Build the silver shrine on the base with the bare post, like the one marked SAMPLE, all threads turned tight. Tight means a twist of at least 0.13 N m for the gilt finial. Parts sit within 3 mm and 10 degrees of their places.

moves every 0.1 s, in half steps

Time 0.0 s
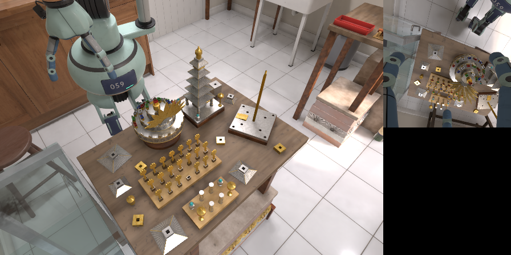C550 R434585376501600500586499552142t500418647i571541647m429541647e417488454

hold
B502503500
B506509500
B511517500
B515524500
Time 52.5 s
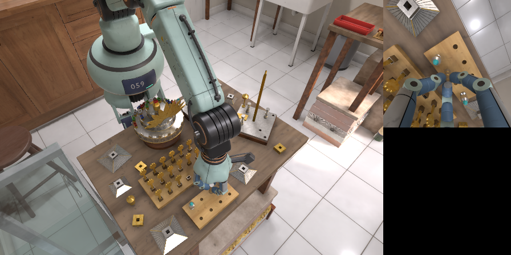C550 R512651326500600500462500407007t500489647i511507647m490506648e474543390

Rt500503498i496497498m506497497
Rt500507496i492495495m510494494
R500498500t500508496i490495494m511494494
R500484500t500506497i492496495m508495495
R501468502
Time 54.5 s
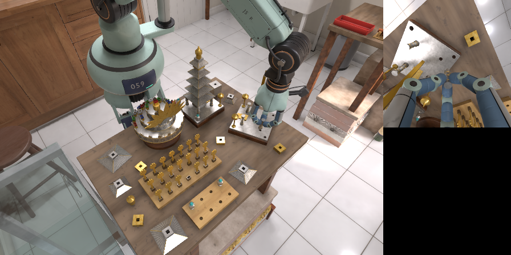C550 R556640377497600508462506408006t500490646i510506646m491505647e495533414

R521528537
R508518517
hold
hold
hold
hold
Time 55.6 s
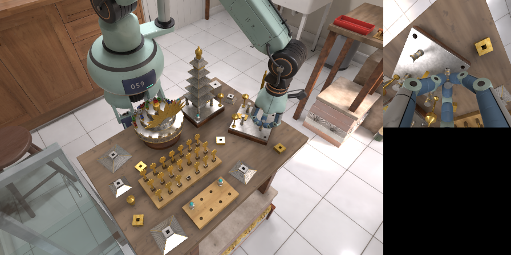C550 R557646381498600509461507408006t500490646i510506646m491505647e498537415

R500510500
R500506500
hold
hold
Rt500505498i494497497m506496497
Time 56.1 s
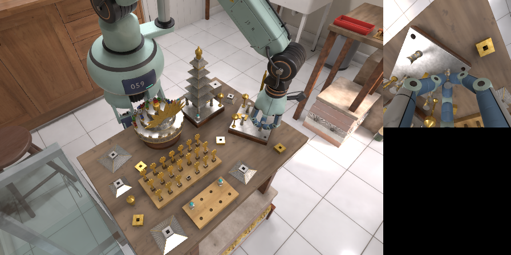C550 R557648381498600509461507408006t500490646i510506646m491505647e498537414

Rt500502499i498499499m502498499
Rt500499500i501501500m499501500
Rt500497500i503502500m497502500
Rt500495500i504502500m496503500
Rt500490500i508504500m491505500
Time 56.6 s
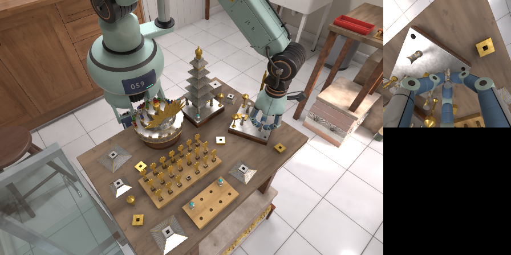C550 R557648381498600509461507408012t500487646i513508646m488507647e498537414

Rt500492500i505503500m493504500
hold
Rt500499500
hold
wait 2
R501480496t500499500i501500500
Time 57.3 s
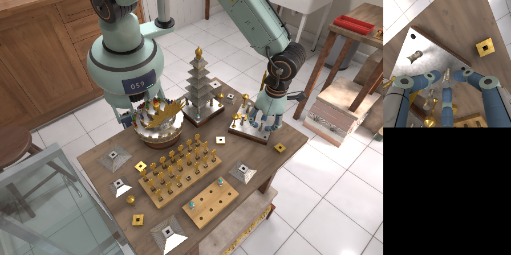C550 R557648381498600509461507408026t500479646i518511646m481511647e498537414

R499460489
R485458469500502500500
R468468450499506502500
R453480434498510501500
R443488425498510499500
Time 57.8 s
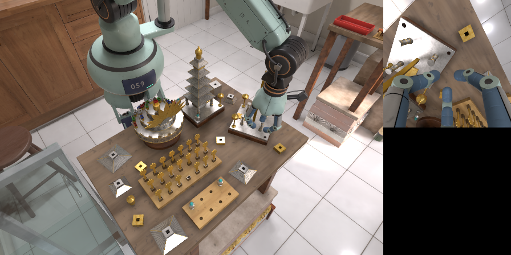C550 R551639370498600508458506410027t500478647i519511646m481511647e493534411

R434496422498510499500
R432500422496512501500
R431502424496512501500
R431504426496512499500
R430506428496512499500
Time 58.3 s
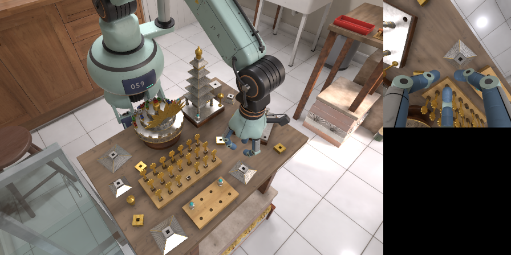C550 R535639351499600506449505414027t500478647i519511646m481511647e483534402

R428506429496512501500
R427508431498512501500
R427508431498512499500
R426508429496512499500
R428510429496512501500
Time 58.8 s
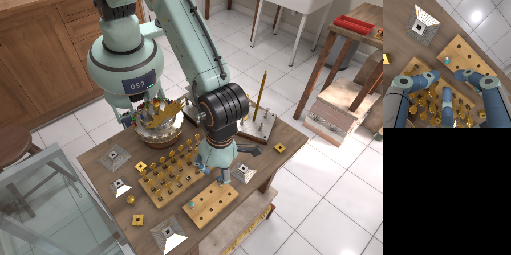C550 R513641329501600503439503421027t500478647i519511646m481511647e474537393

R431514432496512501500
R436518438496510499500
R453524452498508499500
R473528470
R489518487
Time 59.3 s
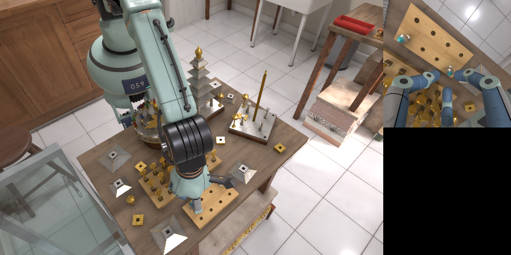C550 R498647315501600501432502426027t500478646i519511646m481511647e467546385

R497506497
hold
hold
R502518501498500499500
R502536501
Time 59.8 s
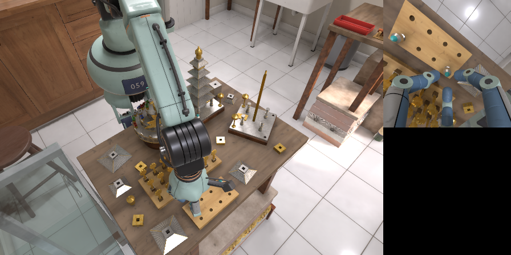C550 R498649314501600500432501426027t500478646i519511646m481511647e467547385

R502540501
R500532500
R500518500
hold
R500500500
hold
Rt500505500i496498500m505497499
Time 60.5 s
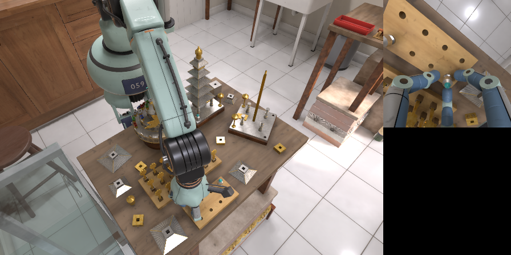C550 R498656314501600500432501426027t500478646i519511646m481511647e468551384

hold
Rt500505500i496498500m505497500
Rt500505500i496498500m504498500
Rt500505500i496498500m504498500
Rt500505500i496498500m504497500
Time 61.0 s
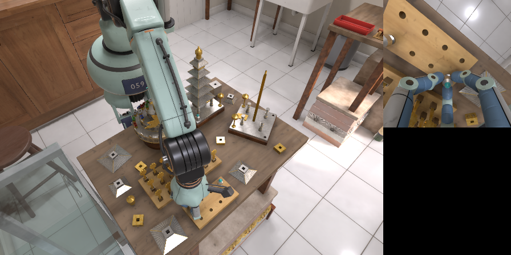C550 R498656314501600500432501426015t500485647i514508647m487508647e468551384

Rt500502499i497498499m503498499
Rt500505497i493496496m507495496
Rt500508495i489494493m511493493
hold
R500498500
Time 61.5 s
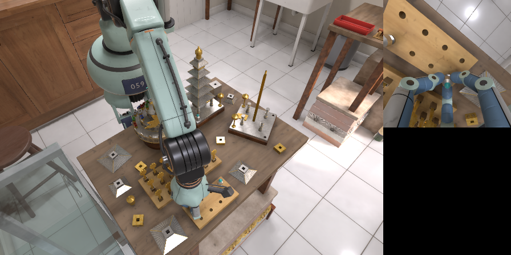C550 R498656314501600500432501426012t500486646i513507646m489507646e468551384

R500484500
R501468502
R511458511
R527456524
R549462542
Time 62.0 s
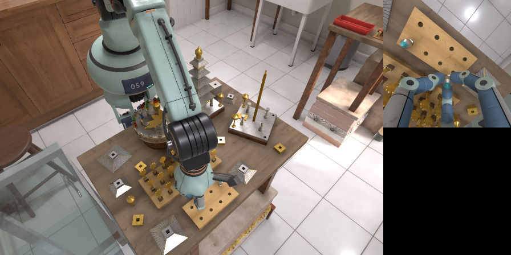C550 R502646318501600500432501426012t500486646i513507646m489507646e468544387

R564470556
R572478563
R575484568
R577492570
R579494569
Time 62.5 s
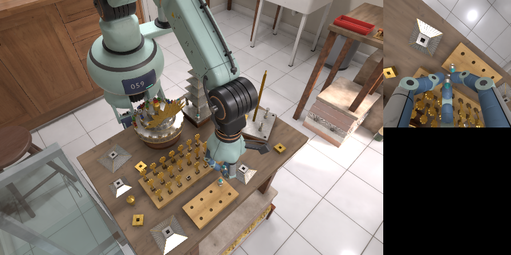C550 R520642335501600500432500426012t500486646i513507646m489507646e477536396

R576498566
R575498568
R577500568
R577502568
R577506570i491494495
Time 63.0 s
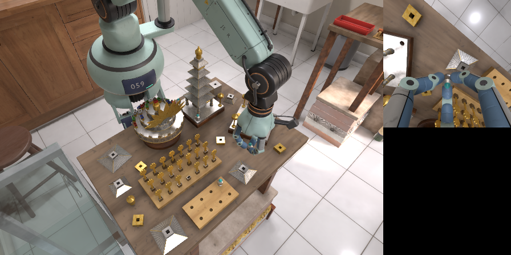C550 R541642353501600500432500426012t500486646i513507646m489507646e488535405

R575508569500502500500
R571512568
R565516567
R544524553
R522526535
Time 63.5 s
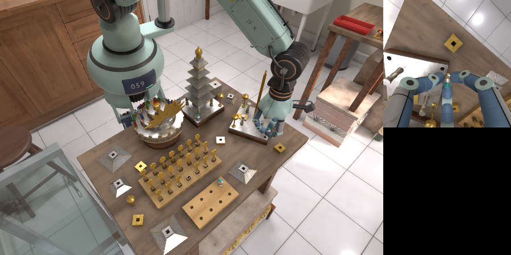C550 R559647372500600500432500427012t500486646i513507646m489507646e497538413

R508518519
hold
hold
hold
R498510499
R498520499502500501500
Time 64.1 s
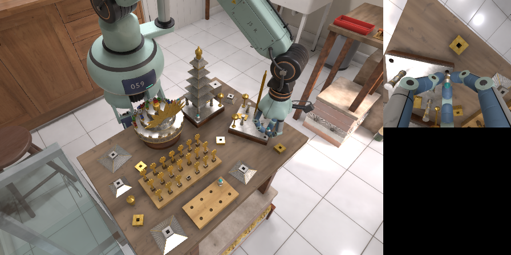C550 R560649374501600500432500427012t500486646i513507646m489507646e499539414

R500520500
R500516500
R499514502
R500512500
R500506500
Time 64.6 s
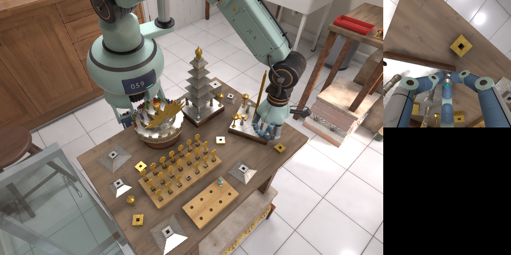C550 R559653374500600501432501427012t500486646i513507646m489507646e500542413

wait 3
Rt500504498i495498498m505497497
Rt500499500i499500500m501500500
Rt500498500i502501500m498501500
Rt500496500i504502500m496502500
Rt500494500i506503500m493504500
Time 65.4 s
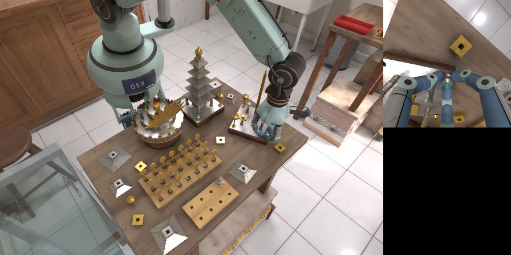C550 R559653374500600501432501427017t500483646i515508646m487508646e500542413

Ri505503500
Ri502502500
hold
hold
hold
R501480498
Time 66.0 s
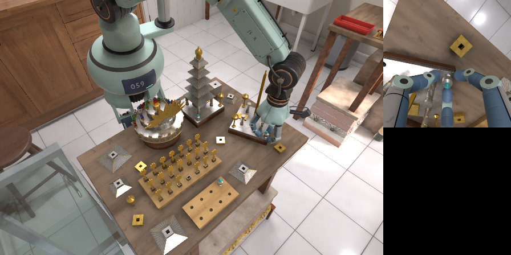C550 R559653374500600501432501427028t500478646i519511646m481511647e500542413

R499462496
R493454486
R483460471
R464470449
R445482436
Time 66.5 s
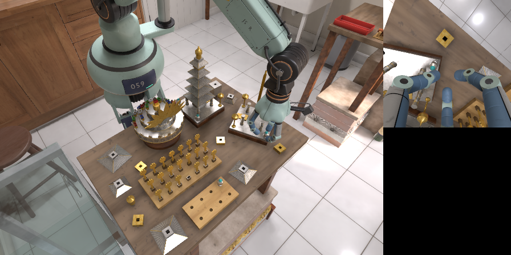C550 R555644367500600501432501427028t500478646i519511646m481511647e495537411

R436488429
R432494430
R430498430
R431500432
R431502434
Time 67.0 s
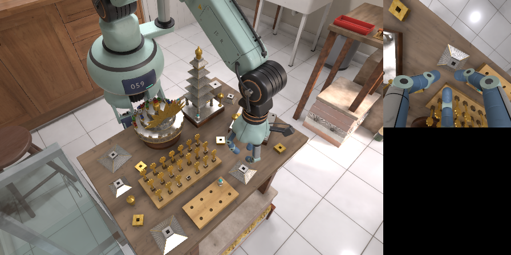C550 R537642348501600501432501427028t500478646i519511646m481511647e486536402

R429504434
R431508438
R438512446
R456522462
R477528479
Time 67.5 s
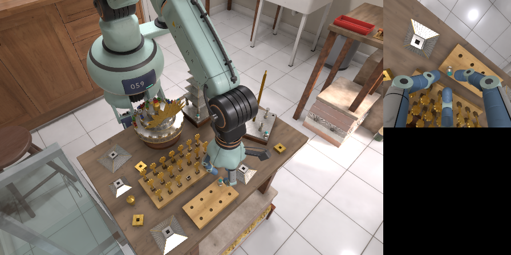C550 R520646332501600501432501427028t500478646i519511646m481511647e478539394

R490520491
hold
hold
hold
R499518502500502500500
R499536502
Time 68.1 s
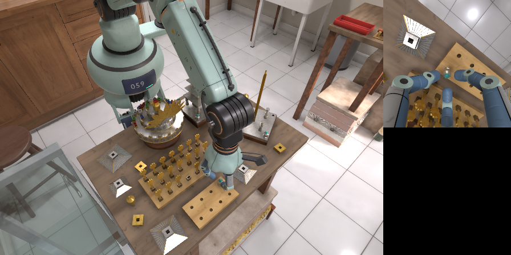C550 R519650332500600501431501428028t500478646i519511646m481511647e478542393

R500540500
R500532500498500499500
R500520500
hold
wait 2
Rt500505500i496498500m504497500
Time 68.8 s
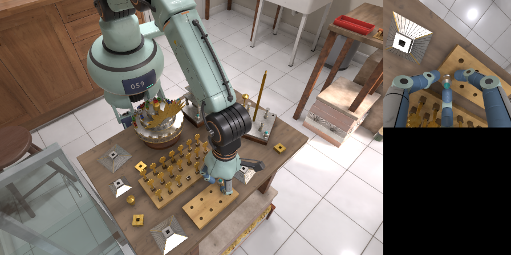C550 R519656331501600500431500428028t500478646i519511646m481511647e479545392

hold
Rt500505500m504497500
Rt500505500i496498500m505498500
Rt500505500i496498500m505498500
Rt500505500i496498500m505498500
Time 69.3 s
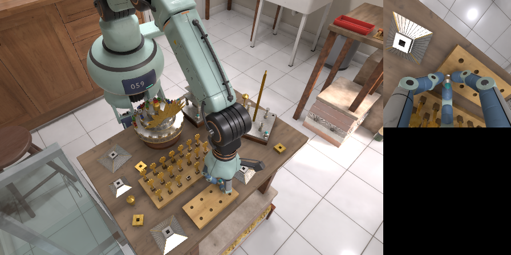C550 R519656331501600500431500428015t500486647i514508646m486508647e479545392

Rt500501500i500499500m501499499
Rt500504498i496497498m505496497
Rt500507496i492495495m510494494
Rt500509495i489494494m512493493
R500490500
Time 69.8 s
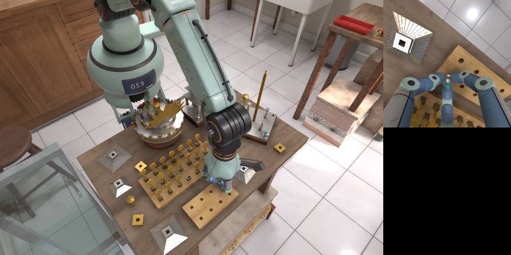C550 R519656331501600500431501428012t500487646i513507646m488507646e479545392

R500474500
R508462508
R525458521502502501500m510494494
R548458538
R567470553499504502500
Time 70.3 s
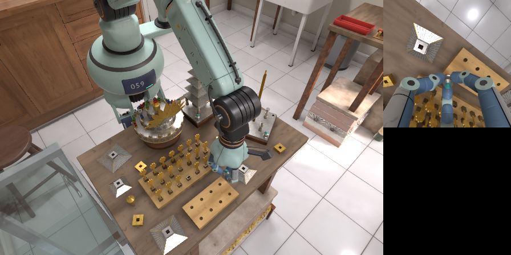C550 R524646336501600501430501428012t500487646i513507646m488507646e480540396

R580478565499506502500
R583484570501506502500
R583486568502506501500
R583488570500506500500
R581490571500506500500
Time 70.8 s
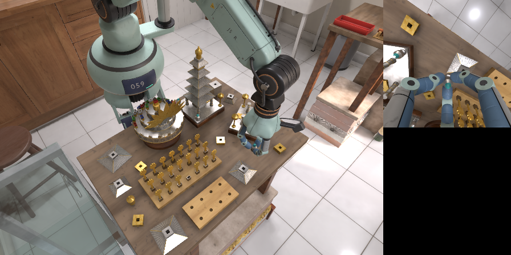C550 R544642353499600501427500432012t500487646i513507646m488507646e491538406

R580492573502506501500
R579496577502506501500
R572500581500506500500
R566502586500506500500
R556506592500506500500
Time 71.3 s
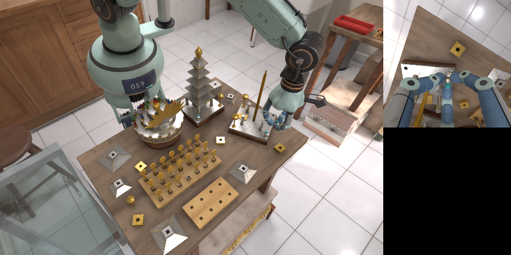C550 R567641376498600501423499437012t500487646i513507646m488507646e501540416

R543512594501506498500
R525518592499506496500
R507524574499506496500
R495530550
R491526525
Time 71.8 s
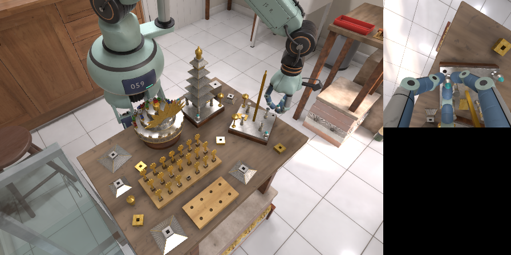C550 R572646398500600500419500441012t500487646i513507646m488507646e505537426

R496512507
hold
R500500500
hold
R500506500i489495494m509494495
R501516498500502500500
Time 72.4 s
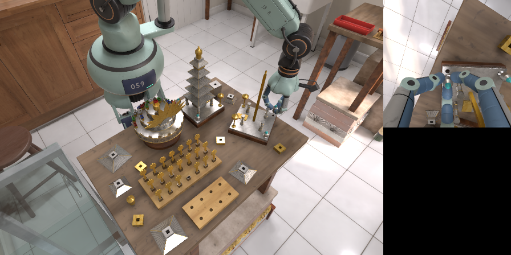C550 R572648399500600500419500441012t500487646i513507646m488507646e505537426

R501520498
R500516500t500507497i491496495m508495496
R500512500t500505497i493496496m507496497
R500512500
R500510500
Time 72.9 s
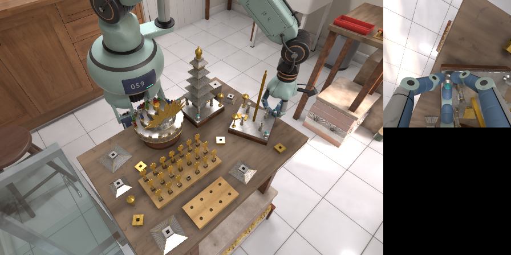C550 R572653399500600501419500441012t500487646i513508646m487507647e506540425

hold
hold
hold
Rt500503499i496498498m504498498
Rt500500501i499500500m501500500
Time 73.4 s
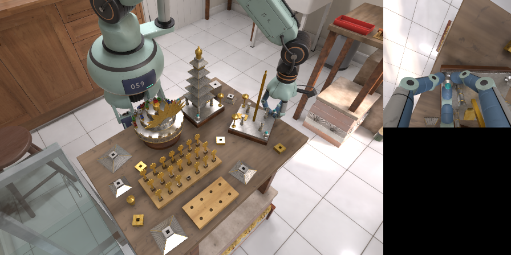C550 R572653399500600500419500441013t500487646i513508646m487507647e507540425

Rt500498500i502501500m498501500
Rt500496499i504502500m496502500
Rt500493499i505503500m494503500
Rt500494500m495503500
Rm497502500
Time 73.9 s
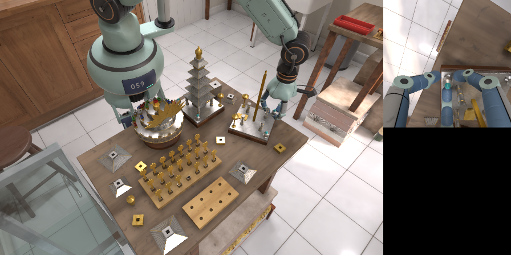C550 R572653399500600500419500441026t500479646i518511646m481511647e507540425

hold
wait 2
R502478501t500487501i511506501m489506500
R501458504t500486501i512507501m488507500
R493452519i510506500
R484454535
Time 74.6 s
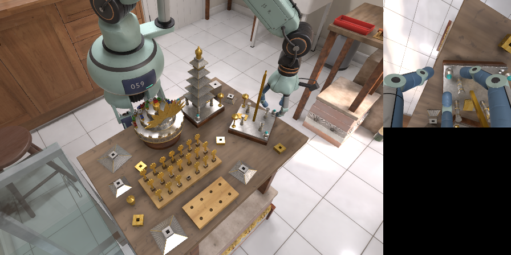C550 R571646401500600500419501441052t500466647i529517647m471517647e504535427

R467462555501500498500
R449474569
R438480577
R433484580500502500500
R428490578
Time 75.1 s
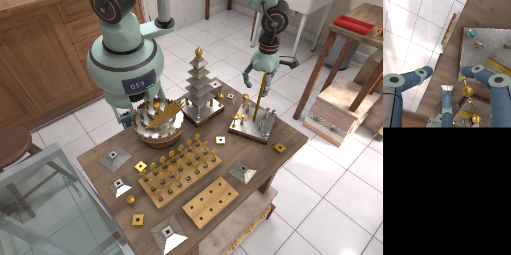C550 R560639417502600500419501442055t500465647i531518646m469518647e495518436

R423494573502502499500
R418500567
R416508560504502501500
R415516556504502501500
R421522549502502501500
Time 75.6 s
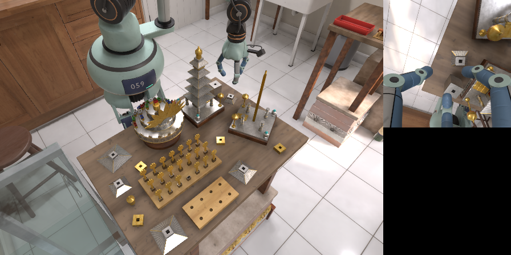C550 R535640437503600501418503444055t500465647i531518646m469518647e484506442

R441528536502502501500
R466532520
R485522509
hold
R500500500
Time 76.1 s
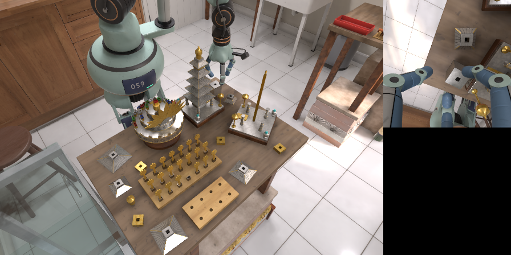C550 R526646442503600502417504444055t500465647i531518646m469518647e485506443

hold
Rt500490499
Rt500484501
Rt500484501
hold
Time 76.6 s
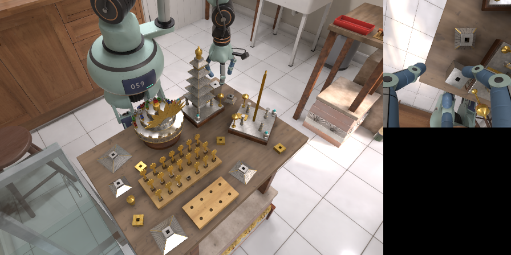C550 R526646442503600502417504444065t500450648i531518646m469518647e485506443

Rt500493501
Rt500494501
Rt500494501
Rt500494500
Rt500494500
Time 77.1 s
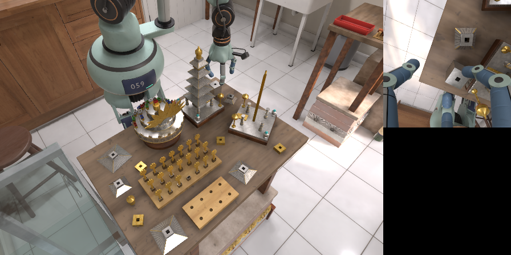C550 R526646442503600502417504444071t500441649i531518646m469518647e485506443

Rt500494500
hold
Rt500496500
Rt500496500
Rt500502498
Rt500496500
Rt500497500
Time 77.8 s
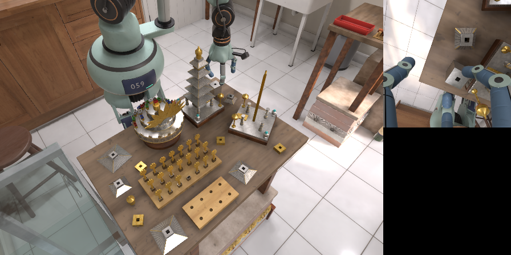C550 R526646442503600502417504444076t500433648i531518646m469518647e485506443

Rt500498501
Rt500496500
hold
Rt500495499
Rt500495499
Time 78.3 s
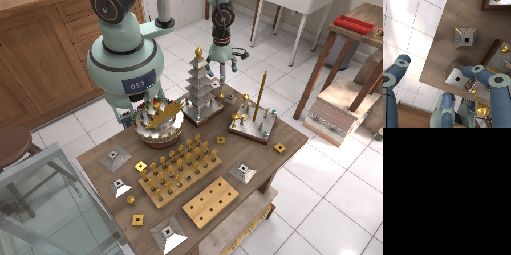C550 R526646442503600502417504444081t500426648i531518646m469518647e485506443

Rt500495499
hold
Rt500496499
Rt500496499
Rt500496499
R500504500t500496499
